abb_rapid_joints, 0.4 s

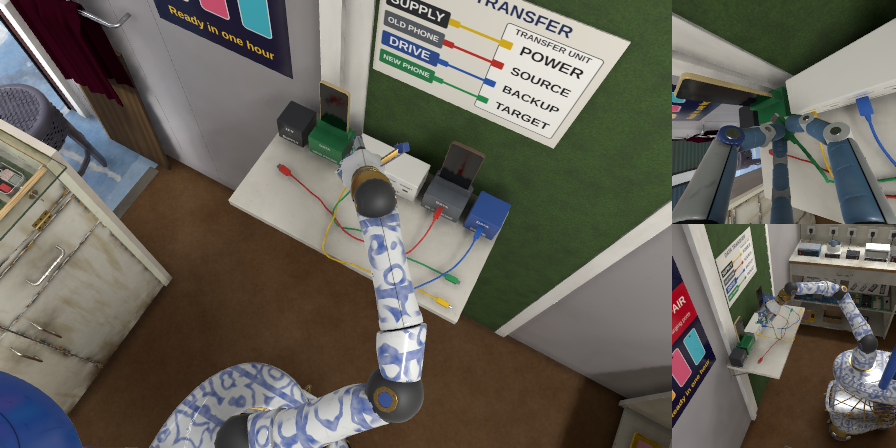R joints 53 59 106 84 115 -58 6, 668 77 147, 62 43 -65, -53 -38 -76, 7, tips 0 -7 142, 14 2 144, -14 2 144. Torso joints 339. Base. Camera 127 -157 1089, 37 19 -91, 48 -88 1
MoveAbsJ [52.9,59.0,106.0,84.3,115.5,-57.6,5.8], vmax, fine, tool0;
g_MoveTo 7.4;
Set_thumb [0.0,-7.0,141.5];
Set_index [14.2,2.2,144.1];
Set_middle [-13.5,1.9,144.4];
Set_torso [338.8];
Set_base [0.0,0.0,0.0];

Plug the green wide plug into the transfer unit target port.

MoveAbsJ [61.6,48.3,99.4,95.1,106.9,-50.4,33.7], vmax, fine, tool0;
g_MoveTo 0.0;
Set_thumb [0.0,-7.0,140.9];
Set_index [1.3,0.7,138.3];
Set_middle [0.4,0.6,138.2];
Set_base [0.1,0.1,0.0];
